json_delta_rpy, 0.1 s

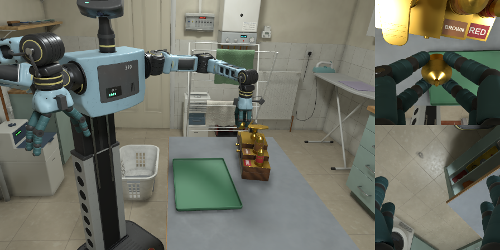R 327 -372 393, 0 0 -100, 0 100 0, 112, tips 19 -66 131, 19 66 131, -19 66 131, -19 -66 131. L 473 399 220, 0 -1 -100, 65 -76 0, 14, tips 19 14 130, 19 -16 130, -19 -15 130, -19 13 130. Base. Camera 936 -655 707, -54 74 -41, 80 60 4

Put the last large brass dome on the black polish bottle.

{"left": {"position": {"x": -0.6, "y": 23.3, "z": 2.9}, "grip": 0.00}}
